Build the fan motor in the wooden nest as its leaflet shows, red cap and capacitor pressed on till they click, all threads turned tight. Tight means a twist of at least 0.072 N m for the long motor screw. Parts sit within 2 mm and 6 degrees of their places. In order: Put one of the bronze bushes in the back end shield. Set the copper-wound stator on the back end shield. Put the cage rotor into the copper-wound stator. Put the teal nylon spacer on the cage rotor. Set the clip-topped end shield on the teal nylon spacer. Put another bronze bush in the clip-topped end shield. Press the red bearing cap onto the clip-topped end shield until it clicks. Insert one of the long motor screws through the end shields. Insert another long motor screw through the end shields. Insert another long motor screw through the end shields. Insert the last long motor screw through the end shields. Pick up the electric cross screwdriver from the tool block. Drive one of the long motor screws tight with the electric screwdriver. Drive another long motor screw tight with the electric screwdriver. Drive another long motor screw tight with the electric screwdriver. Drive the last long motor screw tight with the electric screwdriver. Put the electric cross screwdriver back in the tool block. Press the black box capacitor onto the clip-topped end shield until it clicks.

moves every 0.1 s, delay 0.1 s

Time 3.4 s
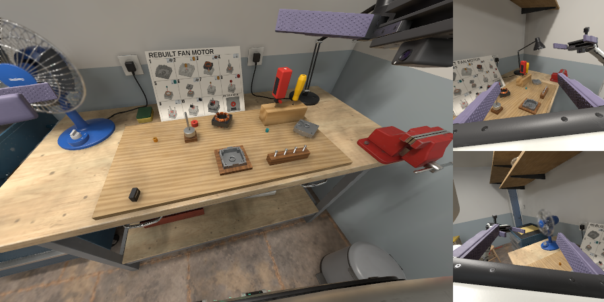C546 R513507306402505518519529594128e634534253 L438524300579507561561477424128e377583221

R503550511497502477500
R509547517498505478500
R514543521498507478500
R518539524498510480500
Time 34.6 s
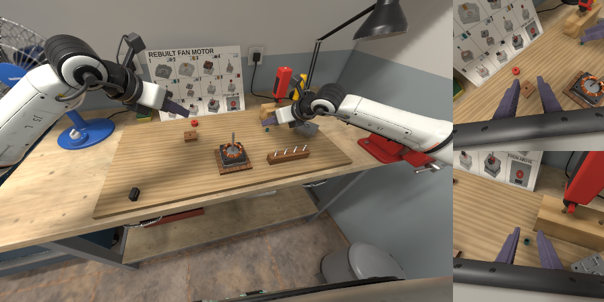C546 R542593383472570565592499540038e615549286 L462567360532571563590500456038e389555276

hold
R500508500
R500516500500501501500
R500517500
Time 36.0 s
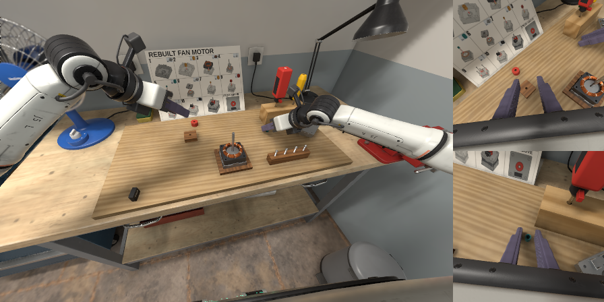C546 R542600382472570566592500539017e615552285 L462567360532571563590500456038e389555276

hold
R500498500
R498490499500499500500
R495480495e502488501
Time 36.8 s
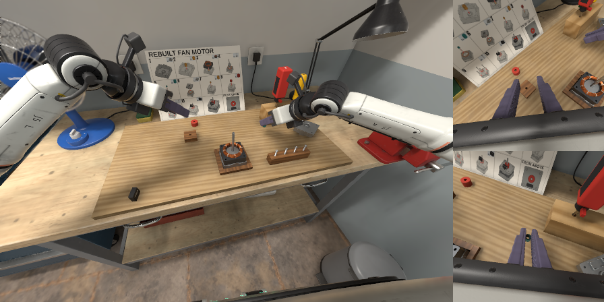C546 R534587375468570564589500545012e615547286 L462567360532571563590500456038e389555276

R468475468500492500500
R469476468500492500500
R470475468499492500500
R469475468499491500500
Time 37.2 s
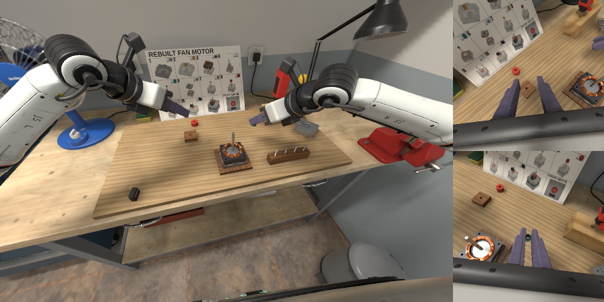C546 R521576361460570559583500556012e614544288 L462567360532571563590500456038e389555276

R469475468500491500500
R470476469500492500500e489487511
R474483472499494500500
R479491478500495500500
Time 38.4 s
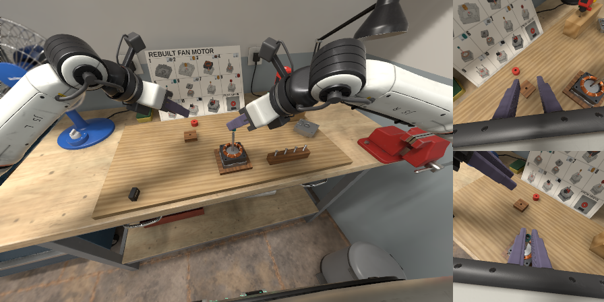C546 R503566341451570552573500569012e607539294 L462567360532571563590500455038e389555276

R500505501
R500504501
R500504500
R500504500
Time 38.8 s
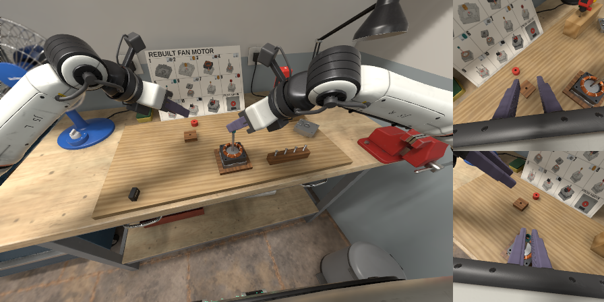C546 R503568342451570552573500569012e607540294 L462567360532571563590500456038e389555276

hold
hold
hold
R500510500
R500521500
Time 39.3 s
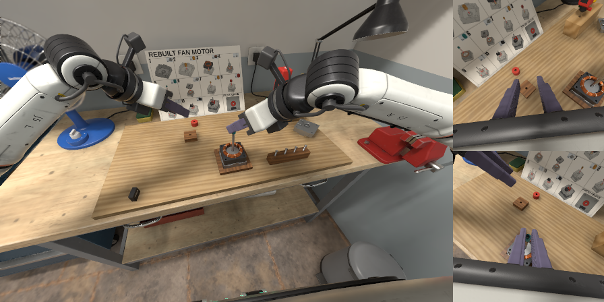C546 R503569342451570552573500569012e608540294 L462567360532571563590500456038e389555276

R500528500
R500530500
R500526500
R500521500e500506498
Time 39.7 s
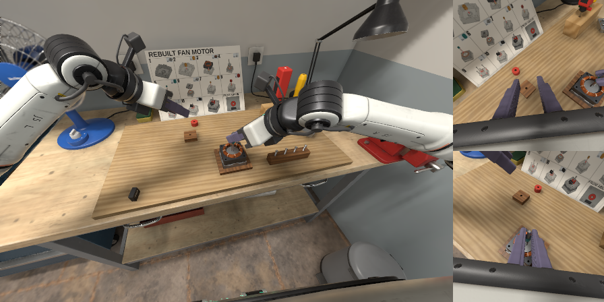C546 R503580342451570552573500569012e608546293 L462567360532571563590500456038e389555276

R500516500
R500511500
R500506500
hold
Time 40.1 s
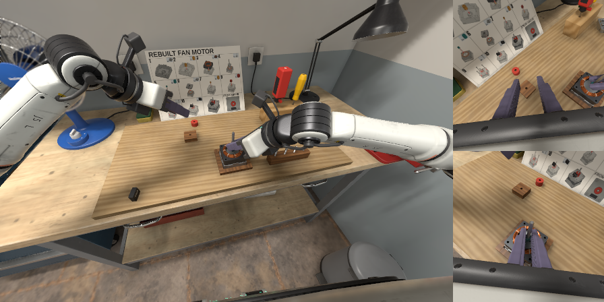C546 R502588342451570552573500569012e609549292 L462567360532571563590500456038e389555276

hold
hold
R500500500500500499510
R500500500500500500509
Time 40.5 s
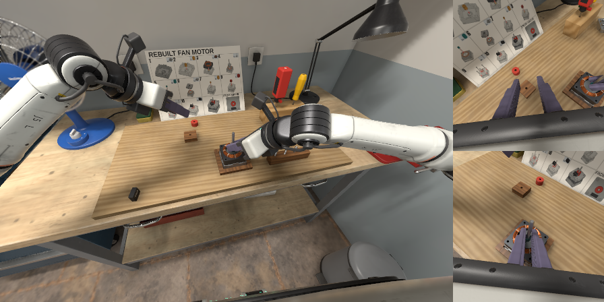C546 R503588342451570552573500569012e609549292 L462567360532571563590500456038e389555276

R500500500500500500500
hold
hold
hold
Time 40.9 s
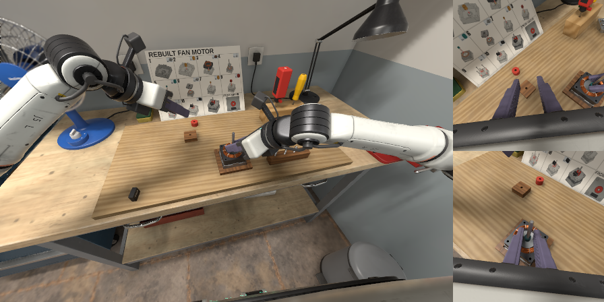C546 R503588342451570552573500568021e609549292 L462567360532571563590500456038e389555276

R500499500
R500496500
R500493500
R500493500
R500495500
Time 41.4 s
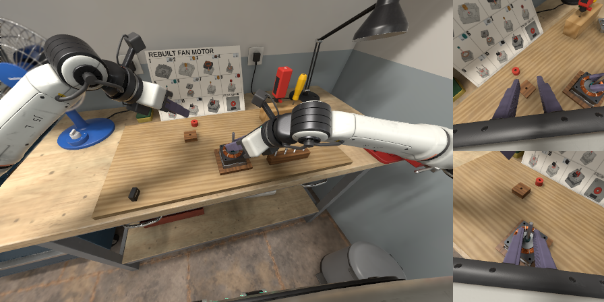C546 R503586342451570552573500569021e609548292 L462567360532571563590500456038e389555276

R500497501
hold
R500500500
hold
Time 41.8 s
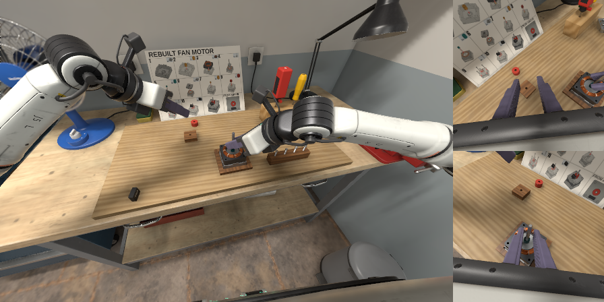C546 R503585342451570552573500569021e609548292 L462567360532571563590500456038e389555276

hold
hold
hold
R500501500
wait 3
R501488500500500500540
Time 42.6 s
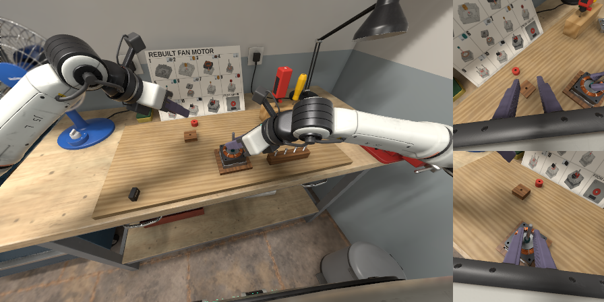C546 R503586342451570552573500569021e609548292 L462567360532571563590500456038e389555276

R502475501500501500540
R507463504500504500540
R514457509500507500540
R525465514500512500540e503479498
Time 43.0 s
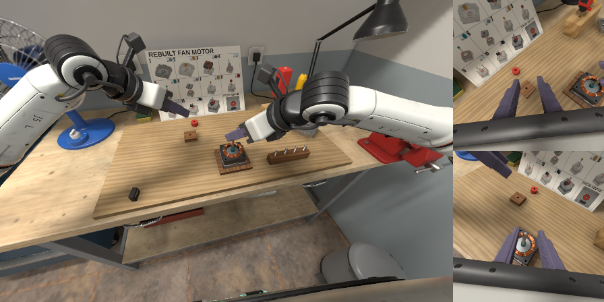C546 R505573343453570554576500565051e609544293 L462567360532571563590500456038e389555276

R533479518500517500539
R536494520500518500500
R536504521500518500500
R537510521500519500500
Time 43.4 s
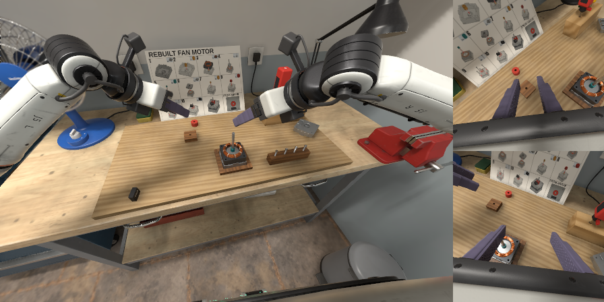C546 R519566351468570564589500545100e611538291 L462567360532571563590500455038e389555276

R537511520500519500500
R536511519500518499500
R537511519500518499500
R537511519501519500500
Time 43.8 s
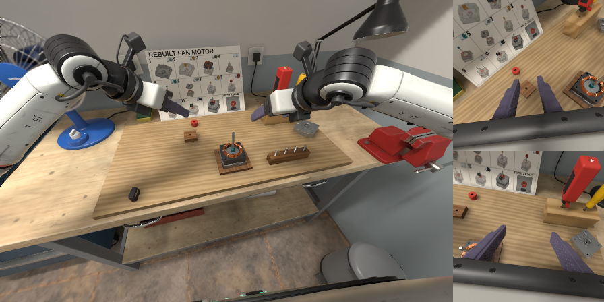C546 R536571360487570570598500518100e613540289 L462567360532571563590500456038e389555276

R537511519501519500500e501502499
R537511518500518499500
R536510518500518499500
R536511518500518500500
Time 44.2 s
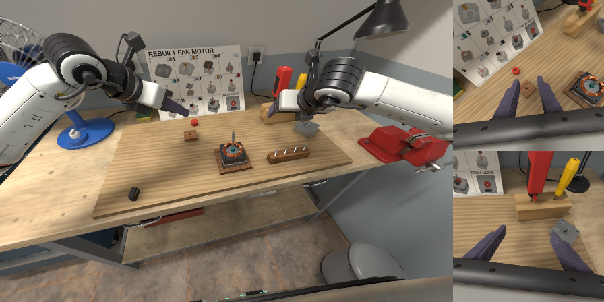C546 R554576369510570571599500486100e614541288 L462567360532571563590500456038e389554276

R537511517500518500500
R537511517500518500500
R536511517501518499500e493501506
R536511516501518499500
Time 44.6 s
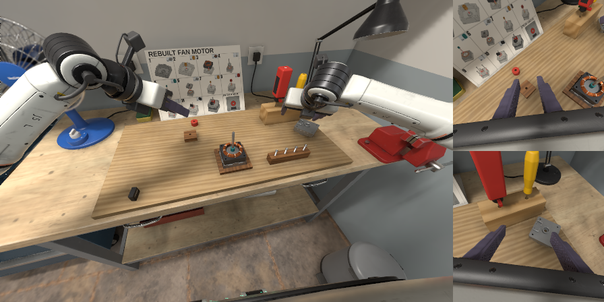C546 R569580376526570566593500463100e613543289 L462567360532571563590500456038e389555276

R535511515500518500500
R530513513500516500500
R523514511501512500500
R514515506500507500500
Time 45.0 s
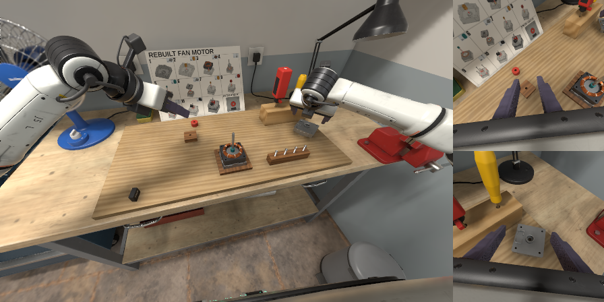C546 R584587383544570557579500439100e609545292 L462568360532571563590500456038e389555276

R506513502500503500500
R501508501
hold
hold
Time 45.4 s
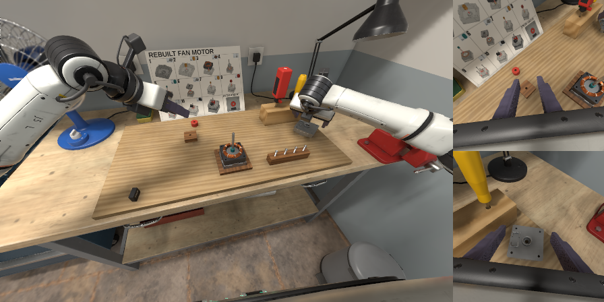C546 R586591383545570555577500436100e608547293 L462567360532571563590500456038e389555276

hold
hold
R500506500
R500513499
R500516499
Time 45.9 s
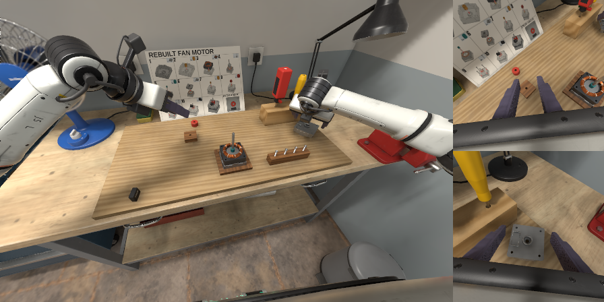C546 R586593383545570555577500437100e608547293 L462567360532571563590500456038e389555276

R500516500
R500513500
R500509500
R500505500
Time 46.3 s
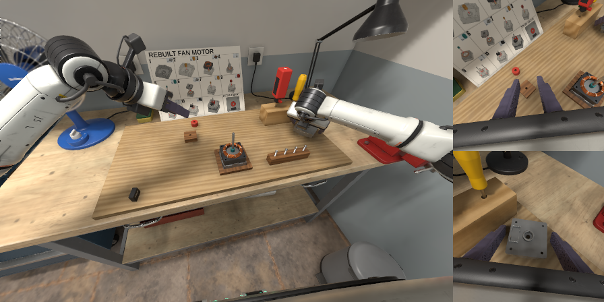C546 R586599383545570555577500437100e608550292 L462567360532571563590500456038e389555276

hold
hold
hold
R500500500500500499460
R500499500500500499460
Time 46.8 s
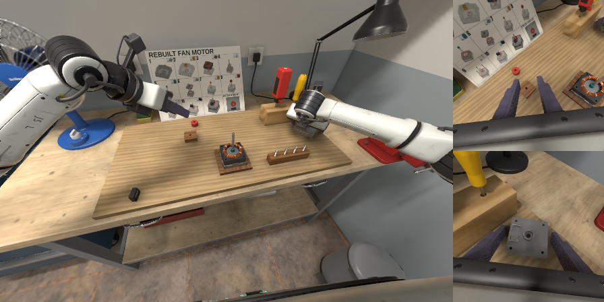C546 R586600383545570555577500437100e608550292 L462567360532571563590500456038e389555276

R500499500500500500460
R500500500500500501460
R500500500500500500490
R500500500500500500490
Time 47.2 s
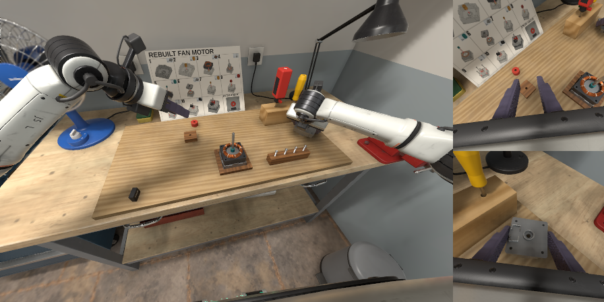C546 R586600383545570555577500437082e608550292 L462567360532571563590500456038e389555276

R499494499500499500490
R496482499500497500500
R491477497500493500500
R483481494500487500500
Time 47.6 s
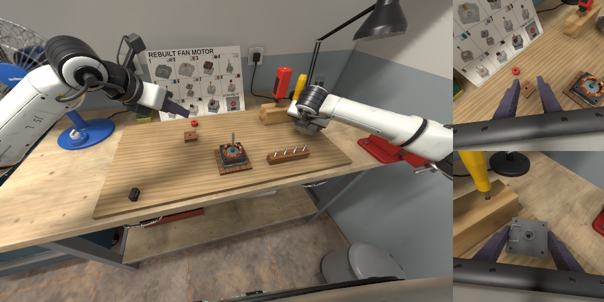C546 R584595383543570557580500440082e608549292 L462567360532571563590500456038e389555276

R478487492500482500500
R477489492500481500500e515493487
R477491492500481500500e514493487
R477491491500481500500e512494488
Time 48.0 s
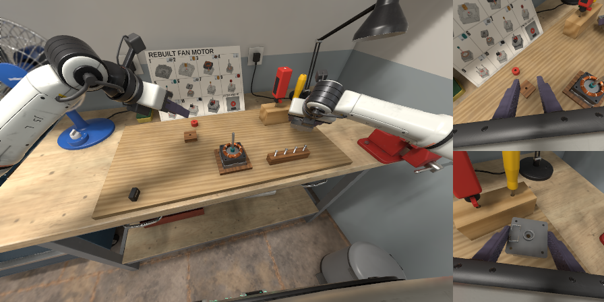C546 R575589379527570566593500463082e614546287 L462567360532571563590500455038e389555276

R476491491500481501500e511496488
R476491491500481500500e511496488
R477491491500481500500e510494489
R477491490500481500500
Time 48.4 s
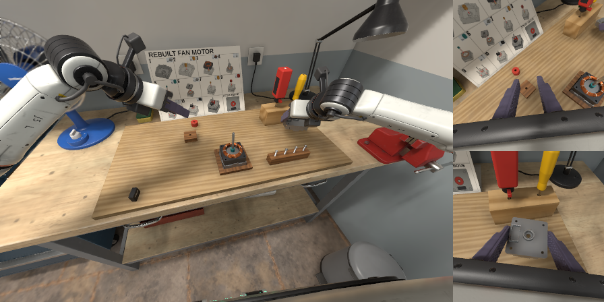C546 R564585375506570571600500492082e619544282 L462567360532571563590500455038e389555276

R477490490500481500500
R476490489500481500500
R476491489500481501500
R477491489500481501500
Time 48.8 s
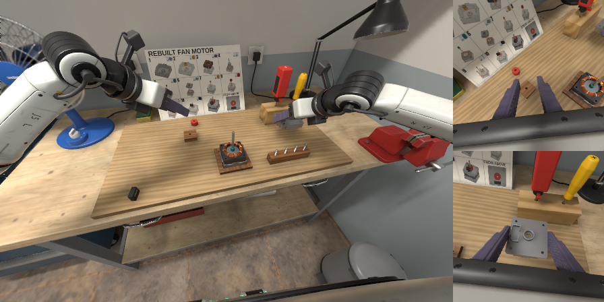C546 R554580371485570570598500521082e622541278 L462566360532571563590500456038e389554276

R477491489500481500500
R477491489500481500500
R477491488500481500500
R477490488500481500500
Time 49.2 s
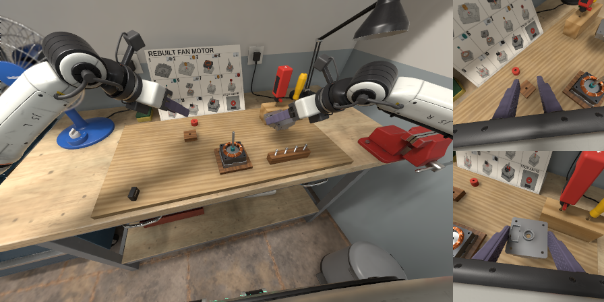C546 R543577366465570563587500549082e624540276 L462566360532571563590500455038e389554276

R477490488500481500500
R477491487500481500500
R478492487500481500500
R478491487500481500500
